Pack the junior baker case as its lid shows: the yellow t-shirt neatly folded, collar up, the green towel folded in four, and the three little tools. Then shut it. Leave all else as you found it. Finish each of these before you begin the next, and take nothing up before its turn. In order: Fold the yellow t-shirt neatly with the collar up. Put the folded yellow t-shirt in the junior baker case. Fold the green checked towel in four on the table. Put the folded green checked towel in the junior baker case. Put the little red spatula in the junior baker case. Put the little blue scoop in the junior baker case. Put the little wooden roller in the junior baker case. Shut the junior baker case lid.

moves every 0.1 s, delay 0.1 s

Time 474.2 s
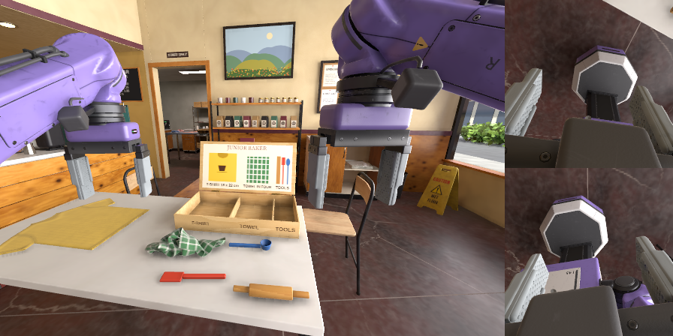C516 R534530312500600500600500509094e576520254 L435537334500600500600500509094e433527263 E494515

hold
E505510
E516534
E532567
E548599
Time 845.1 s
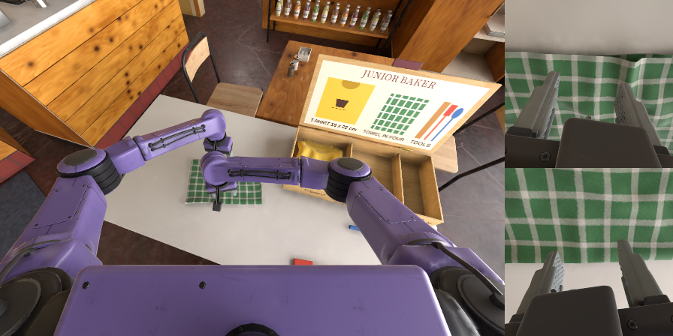C561 R471672318500600506599499511058e553605300 L468672357500600500599500487060e411595300 E500560

R496515499501510501500e494506496 L502515500500489500500
R498516499e497507495 L501516500
R500513500 L501513500500499500500
hold
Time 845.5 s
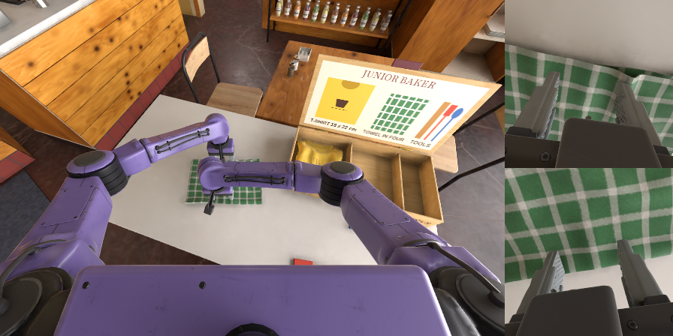C561 R470677318500600507600500499058e551607298 L469677357500600499600500500060e413597300 E500560

hold
hold
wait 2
R500502500 L500502500
R500504500 L500504500
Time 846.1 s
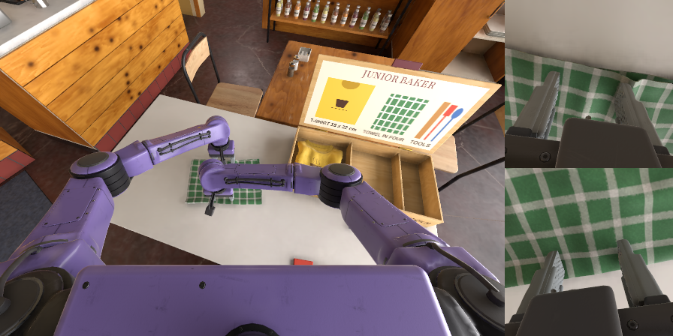C561 R470678318500600507600500499058e551607298 L469678357500600500600500499060e413597300 E500560

R500506500 L500507500
R500506500 L500507500
hold
hold
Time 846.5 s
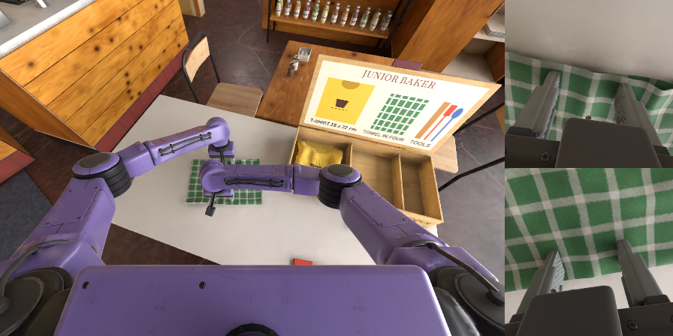C561 R470680318500600507600500499058e550608298 L469680357500600500600500499060e414598300 E500560

hold
hold
R500502500500501500497 L500502500500500500497
R500502500500501500508
R500502500500500500497 L499502500500500500497
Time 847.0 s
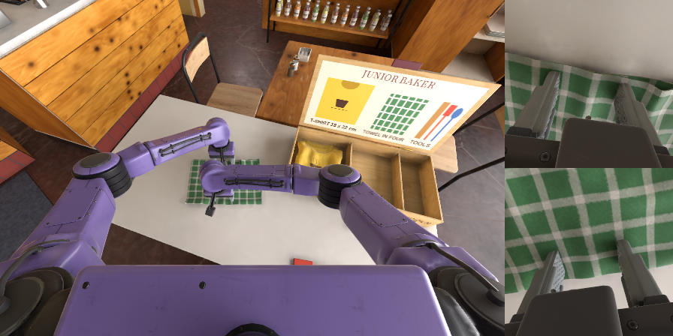C561 R470680318500600507600500499055e550608298 L469680357500600500600500499057e414598300 E500560

hold
L499502500499500500497
R500502500500500500497
L500502499500500500497
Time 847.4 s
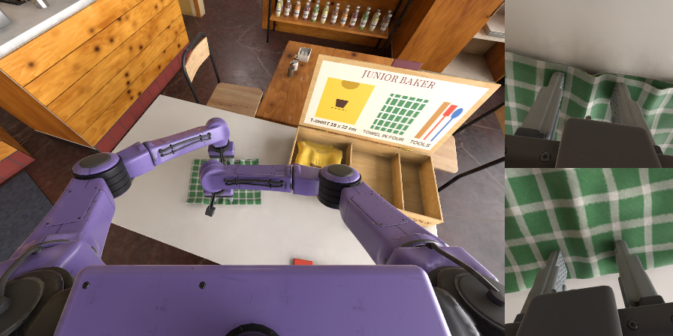C561 R470680318500600507600500499050e550608298 L469680357500600500600500500051e414598301 E500560

R500502500500500500497
L500502500500500500497
R500502500500500500497
L499502500499501500497
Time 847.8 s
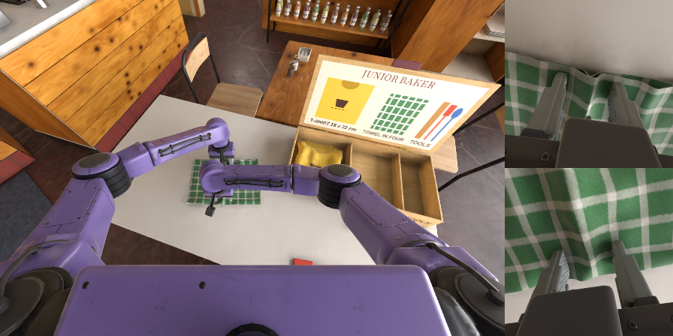C561 R470680318500600507600500499044e550608298 L469680357500600501600500500046e414598300 E500560

R500502500500500500497
L499502500500500500497
R500502500500500500497
L500502500500500501497
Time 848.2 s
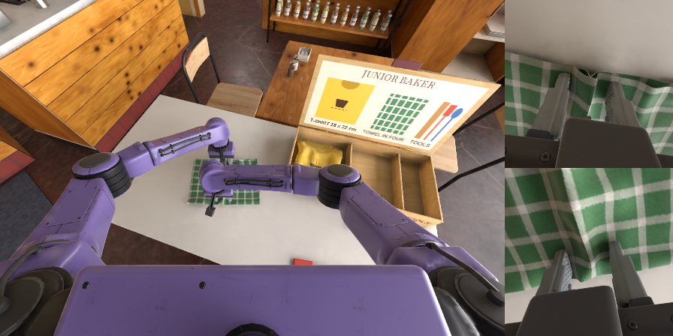C561 R470680318500600507600500499039e550608298 L469680357500600501600500499040e413598300 E500560

R500502500500500500497 Le502504499
L500502500499500500497
R500502500500501500497
L499502500500500500497
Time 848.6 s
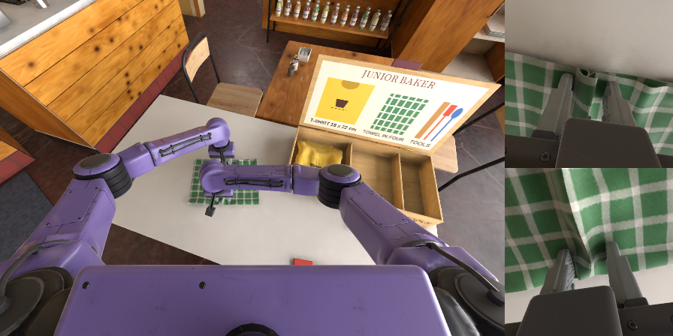C561 R470680318500600507600500499036e550608298 L469680357500600500600500499034e414599300 E500560

R500502500500500500497
L500502499500500500497
R500502500500500500497
L500502500499500500497
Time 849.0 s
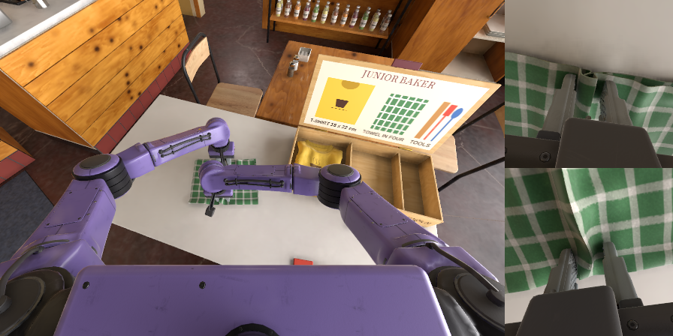C561 R470680318500600507600500499028e550608298 L469680357500600501600500499028e413599300 E500560

R500502500500500500497
L499502500500500500497
R500502500500500500497
L499502500500500500497
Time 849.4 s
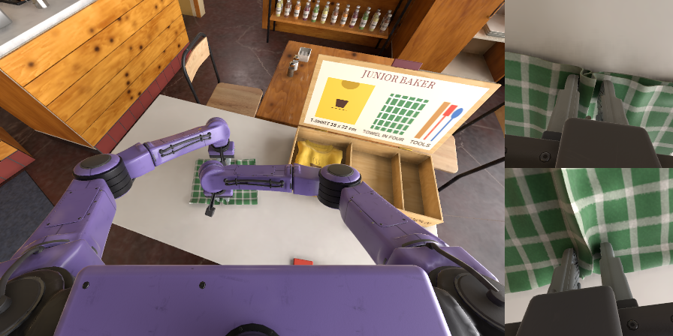C561 R470680318500600507600500499022e550608298 L469680357500600500600500500023e413599300 E500560

R500502500500500500497
L500502500499500501497
R500502501500500500497
L500502499500500500497
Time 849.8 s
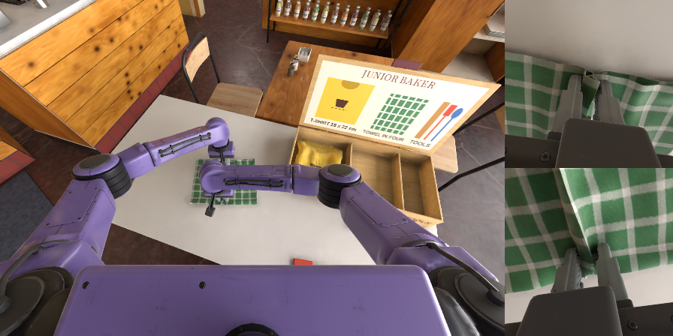C561 R470680318500600507600500499017e550608298 L469680357500600500600500500017e414599300 E500560

R500502500500500500497
L499502500500501500497
R500502500500500500497
L499502500499500500497
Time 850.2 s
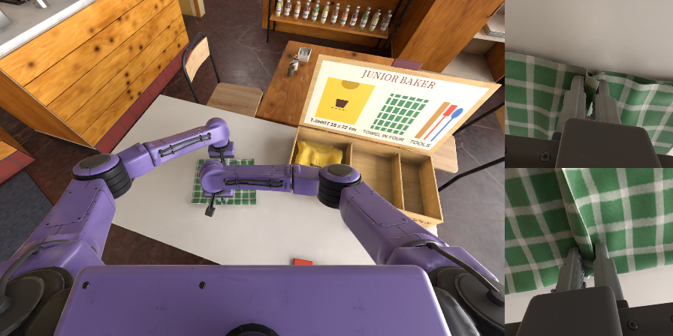C561 R470680318500600507600500499013e550607298 L469680357500600500600500499012e414599300 E500560

R500502500499500500497
L499502500500500500497
hold
hold
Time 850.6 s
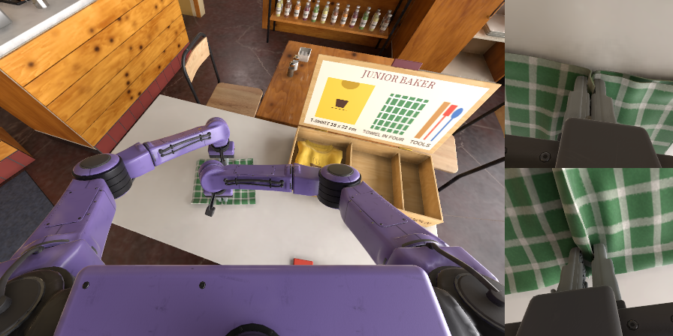C561 R470680318500600507600500499012e550607298 L469680357500600500600500499006e413599300 E500560

hold
hold
L499502500500500500508
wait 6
R500502500500500500494 L500502500499500501490
R500502500500500500494
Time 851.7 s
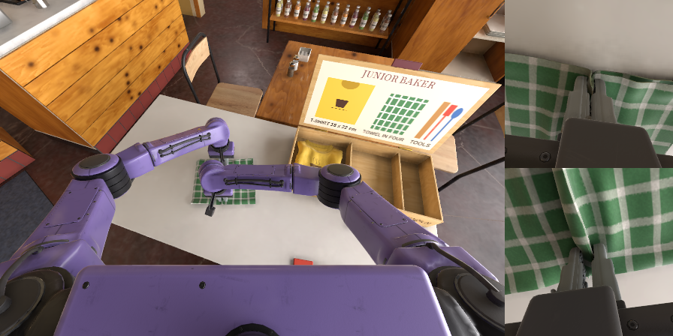C561 R470680318500600507600500499005e550607298 L469680357500600500600500499006e413599300 E500560

hold
L499502500500500500500
hold
R501502500500500500490
